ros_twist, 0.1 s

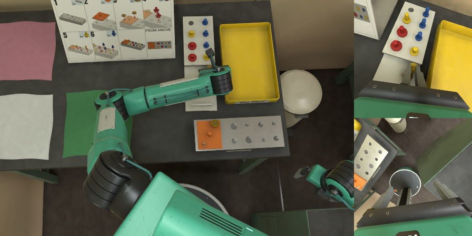R 398 -215 1094, 0 0 -100, 0 -100 0, 110. L 614 277 886, 41 38 -83, 69 -72 1, 12. Base. Camera 88 72 2221, 21 15 -97, 57 -82 0

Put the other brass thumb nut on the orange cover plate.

right_twist: {linear: {x: 0.000, y: 0.000, z: 0.000}, angular: {x: 0.00, y: 0.00, z: 0.00}}
right_gripper: {position: 0.110}
left_twist: {linear: {x: 0.003, y: 0.007, z: 0.042}, angular: {x: 0.00, y: 0.00, z: 0.00}}
left_gripper: {position: 0.000}
cmd_vel: {linear: {x: 0.000, y: 0.000}, angular: {z: 0.00}}
